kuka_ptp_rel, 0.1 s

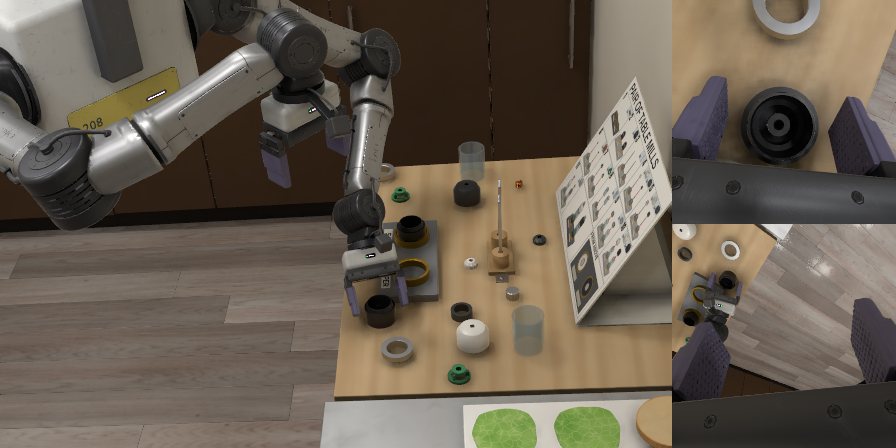R joints 94 8 -72 82 -88 109 -105, 524 34 1364, 0 0 -100, 0 -100 0, 94. L joints 4 57 -58 109 -4 -26 -128, 362 259 879, 61 -36 -71, -50 -86 0, 78. Torso joints 538. Base. Camera 1549 -704 2127, -66 49 -57, 66 75 -11

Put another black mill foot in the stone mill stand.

L: PTP_REL {A1 -0.01, A2 -0.04, A3 0.02, A4 -0.05, A5 -0.06, A6 0.06, A7 0.01}
L: GRIP(45.3)
